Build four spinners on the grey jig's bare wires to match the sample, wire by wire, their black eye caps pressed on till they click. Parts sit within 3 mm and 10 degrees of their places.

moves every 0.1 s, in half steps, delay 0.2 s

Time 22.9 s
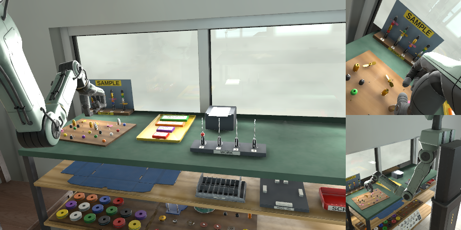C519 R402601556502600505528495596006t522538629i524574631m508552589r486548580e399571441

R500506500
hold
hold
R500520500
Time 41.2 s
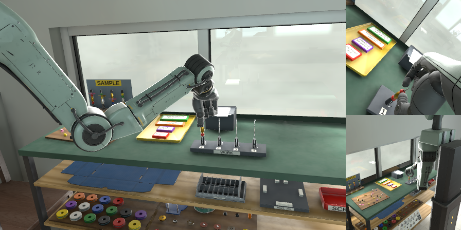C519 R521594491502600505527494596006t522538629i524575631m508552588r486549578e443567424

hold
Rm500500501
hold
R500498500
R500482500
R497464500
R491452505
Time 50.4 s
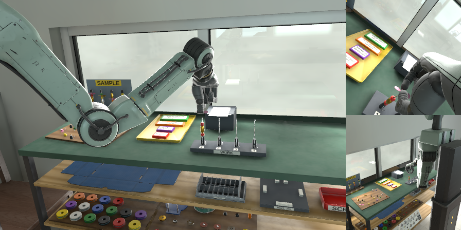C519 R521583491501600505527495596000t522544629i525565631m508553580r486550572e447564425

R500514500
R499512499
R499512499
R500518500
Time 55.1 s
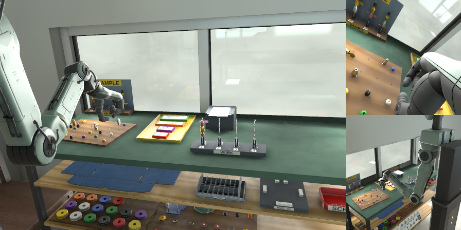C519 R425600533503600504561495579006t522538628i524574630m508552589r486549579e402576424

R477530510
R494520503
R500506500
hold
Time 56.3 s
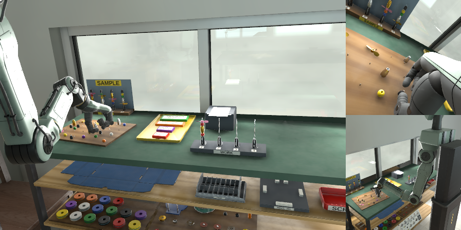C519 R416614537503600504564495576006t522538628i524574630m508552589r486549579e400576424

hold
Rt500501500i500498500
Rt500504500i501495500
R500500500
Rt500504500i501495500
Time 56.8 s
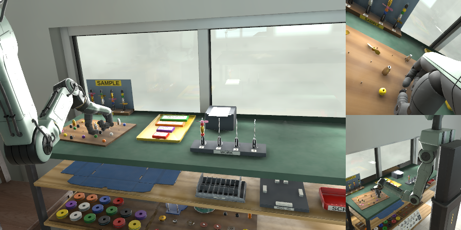C519 R416615537503600504564495576004t522539628i524572631m508552589r486549579e400576424

Rt500503500i500495500
Ri500495500
Rt500499500i500499500
Rt501501498i501498498m500500498r500500498
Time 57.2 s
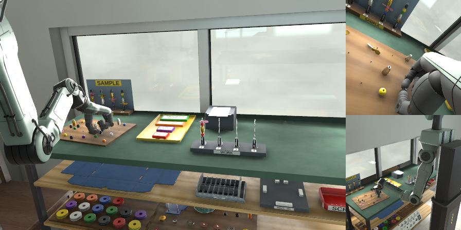C519 R416614537503600504564495576000t522542629i524568631m508552589r486549579e400576424

Rm500500496r500500496
Rt500504499i500497499
Ri500497499m500500496r500500497
Rm500500496r500500497
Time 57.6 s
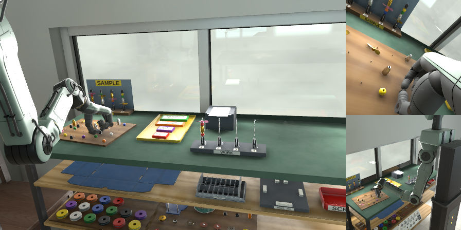C519 R416615537503600504564495576000t522542628i525567631m508552586r486549576e400576424

Rm500500496r500501497
R500498500
R500484500m500501498r500501498
R501466499
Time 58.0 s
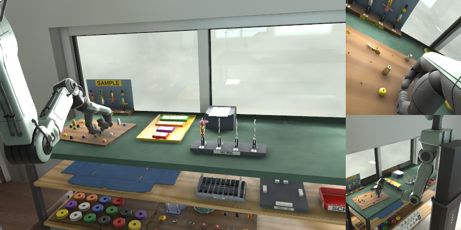C519 R416614537503600504564495576000t522542629i525567631m508552581r486549573e400576424

R507448496
R519438494500498500500
R543442483499494499500
R570454470499492499500
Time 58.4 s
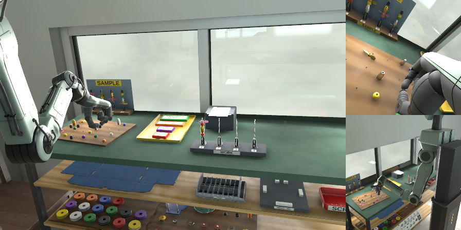C519 R417604536502600505564495577000t522542629i525567631m508553580r486550571e400576425

R586466464500490500500
R591474461500490500500
R591478461500490500500
R590480462500490500500
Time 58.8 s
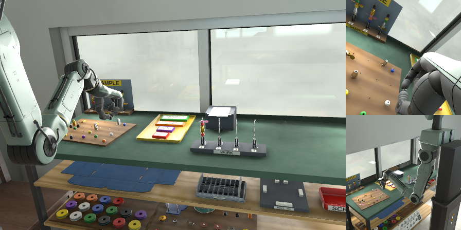C519 R435595528502600505558495581000t522542629i525567631m508553580r486550571e404576422

R590480460499490499500
R590478460499490499500
R591478461500490500500
R591480461500490500500
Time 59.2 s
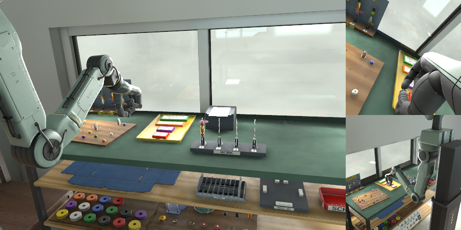C519 R455591519502600505551495586000t522542629i525567631m508553580r486550571e409576421

R591480461499490499500
R590480462499490499500
R589480461499490499500
R591478461500490500500
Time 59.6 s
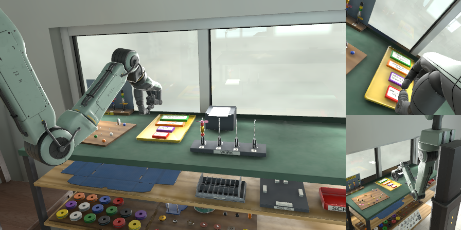C519 R478586509501600505542495591000t522542629i525567631m508553580r486550571e417575423

R591480461500490500500
R591482461499490499500
R593488460499490499500
R590492460499492499500
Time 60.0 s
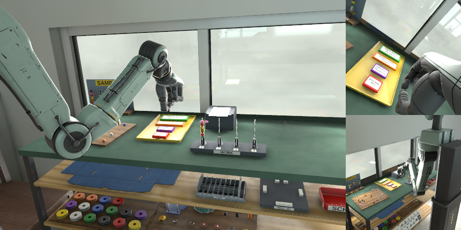C519 R496582502501600505535495593000t522542629i525567631m508553580r486550571e430571426

R587496462499492499500
R580498466500492500500
R562502474500494500500
R541506482
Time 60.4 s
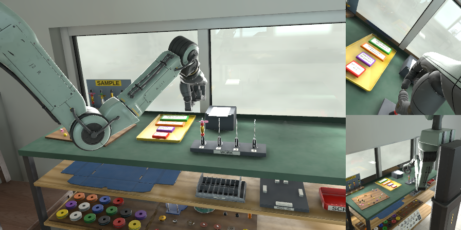C519 R518581492500600505528495596000t522542629i525567631m508553580r486550571e444566426

R516504491
hold
R499500501
hold
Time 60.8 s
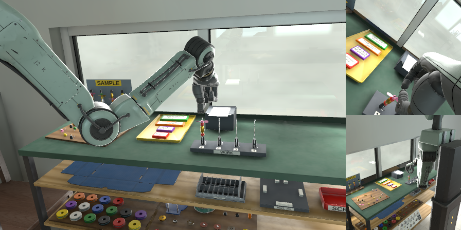C519 R521581491501600505528495596000t522542629i525567631m508553580r486550571e447564426

hold
hold
R499512499
R499522499
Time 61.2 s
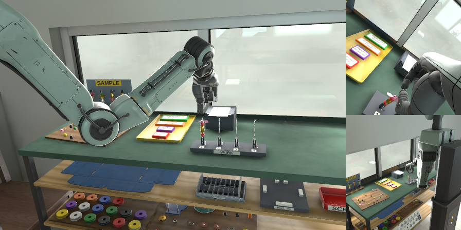C519 R521582491501600505528495596000t522542629i525567631m508553580r486550571e447564426

R500522500
R500514500
R499510501
R499508501501500499500
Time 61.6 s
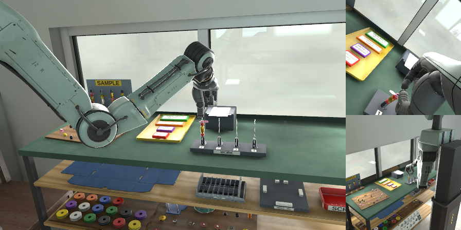C519 R521586491501600505528495596000t522542629i525567631m508553580r486550571e446565425

R500508500
R499506499
hold
R500500500
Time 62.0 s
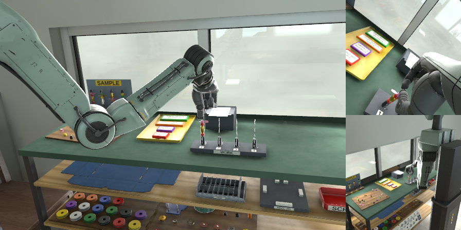C519 R521588491501600505528495596000t522542629i525567631m508553580r486550571e445565425

hold
R500500500
Rt502505497i501496498
R500502500t502508496i501493497
Rt503511494i502490495m500500498r500501498
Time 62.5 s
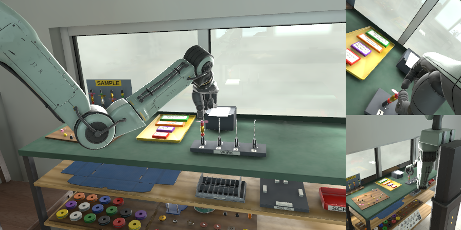C519 R521588491501600505528495596000t522542629i525567631m508553580r486550571e445566425

R500504500m500500497
R500508500m500500497r500501497
R500512500m500500498r500501498
R500514500
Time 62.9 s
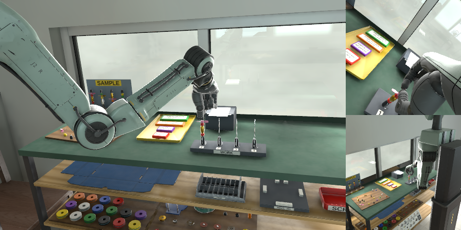C519 R521588491501600505528494596000t522543629i525567631m508554578r486551569e445566424

R500514500
hold
R499508499
R499502499
R499498499
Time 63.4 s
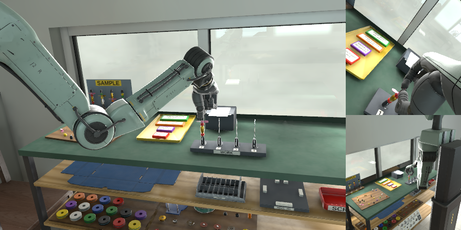C519 R521588491502600506528494596000t522542628i525567631m508554577r486552568e445566424

R499496499
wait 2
Rt501506497i501494497
Rt500499500i500499500
Ri500501500
hold
Rt500498500i500502499
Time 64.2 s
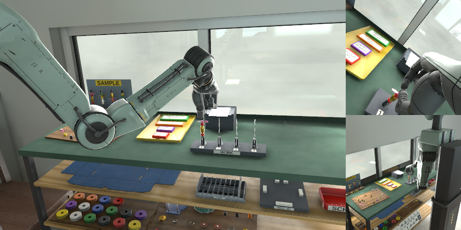C519 R521588491501600505528495596000t522542629i525568632m508554577r486552568e445566424

Rt500498500i500502500
Rt500495500i499506500m500499503r500499502
Rt500497500i499505500m500499507r500498506
Rm500499509r500497508
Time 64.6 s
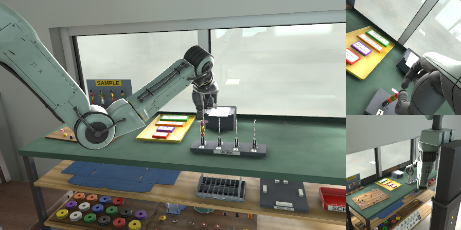C519 R521588491501600505528495596003t522540629i525571631m508553577r486551568e445566424

Rm500500507r500498508
R499490501t500501500m500500505
R499472501m500500504r500500503
R491462508r500500502
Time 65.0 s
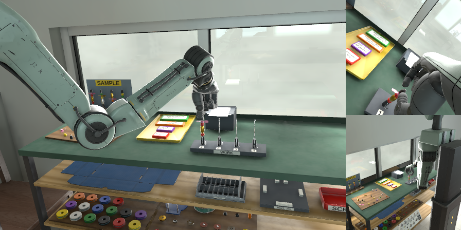C519 R521587491501600505528495596006t522538629i524574631m508552587r486548578e445565425

R473464521
R450480540
R430500557
R419514565
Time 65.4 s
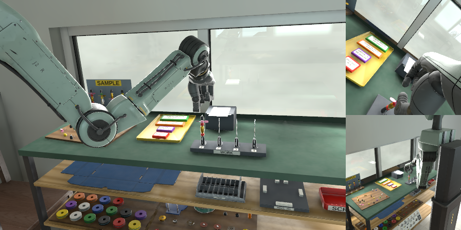C519 R515580495501600505528494596005t522539629i524574631m508552589r486548580e444565427

R417518566
R417520566
R417520566
R417520566
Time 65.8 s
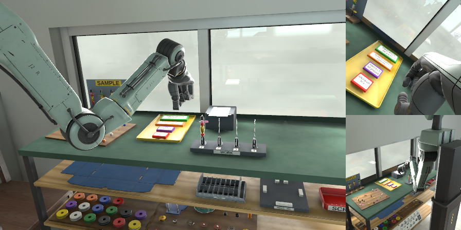C519 R494584512501600505528495596005t522539629i524574631m508552589r486548580e433569430

R417520566
R417520566
R417520566
R417520566
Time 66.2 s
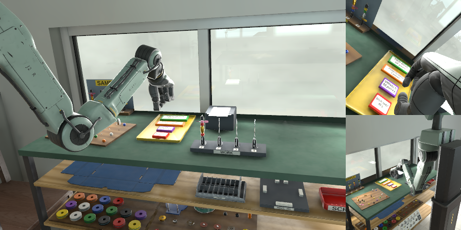C519 R478588525502600505528495596005t522539629i524574631m508552589r486548580e424571433

R417520566
R417520566
R417520566
R417518566
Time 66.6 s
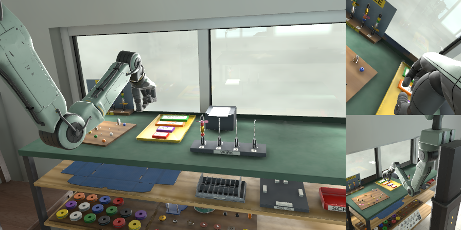C519 R459593541501600505528495596005t522539629i524574631m508552589r486548580e418571437

R417520566
R420522564
R423524561
R441528548
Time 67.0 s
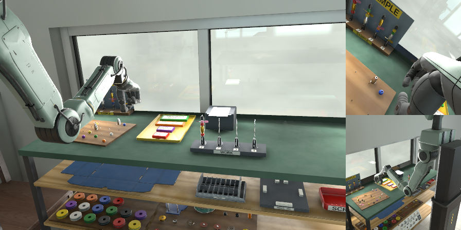C519 R441598555502600505528495596005t522539629i524574631m508552589r486548580e413569444

R466532528
R485528511
R499514501
hold
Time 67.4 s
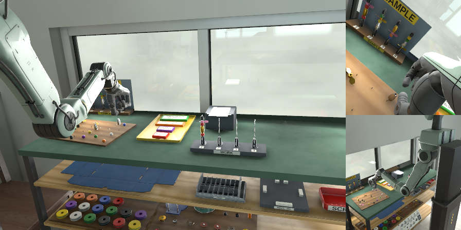C519 R431604563502600505528495596005t522539629i524574631m508552589r486548580e410568447

hold
hold
R500520500
R499538499
R499536499
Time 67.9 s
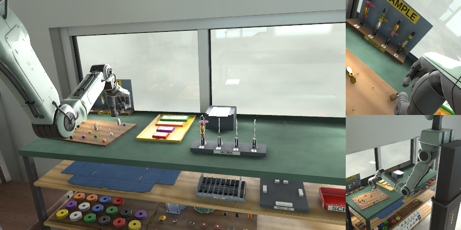C519 R432605563501600506528494596005t522539629i524574631m508552589r486548580e410568447

R500526500
R500516500
R500508500
hold
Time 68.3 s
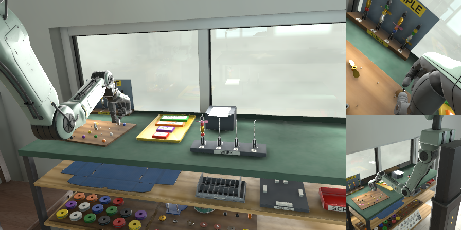C519 R431613562501600505527495596005t522539629i524574631m508552589r486548580e409569446

hold
Rt500501500i500498500
Rt500504500i500494500
hold
Rt500504500i501494500
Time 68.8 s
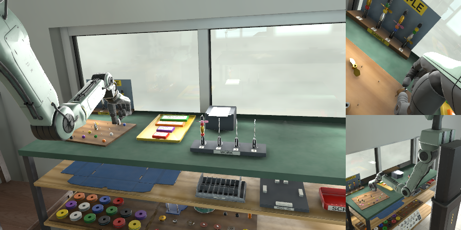C519 R431613563501600505528494596004t522539629i524573631m508552589r486548580e409569446

Rt500499500i500499499
Rt501501498i501497497m500500498r500500498
Rt501502498i501497497m500500496r500500496
Rt501504498i501496498
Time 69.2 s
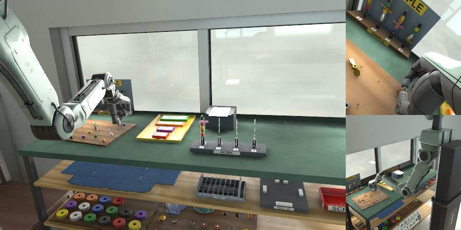C519 R431613563501600505528494596001t522541629i524569631m508552589r486548580e409569446

Rt500504499i500497500m500500496r500500496
Rm500500496r500500497
Rm500500496r500500497
R500496500m500500496r500501497
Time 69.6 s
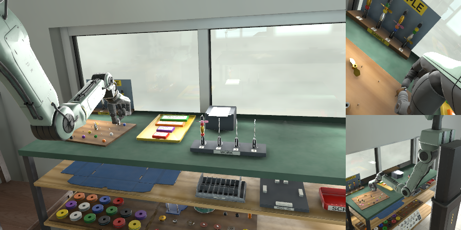C519 R431613563501600505528494596000t522541628i525568630m508552584r486548575e409569446

R500482500m500500496r500501497
R500464500
R506446495t501504498i501496498m500501498r500501498
R518436487
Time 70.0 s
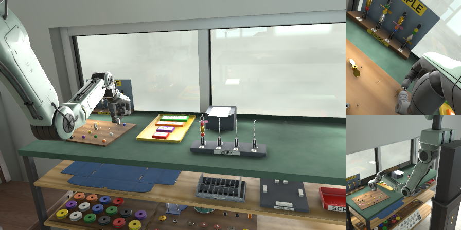C519 R431610562501600505528494596000t522542629i524568631m508552579r486549571e409569446

R541442471
R565452455
R578466443
R581472441
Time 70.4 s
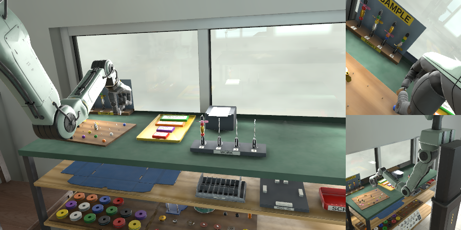C519 R438598558502600506528494596000t522542629i525568631m508553578r486550569e412569444

R581478441
R581478441
R583478439
R584476441
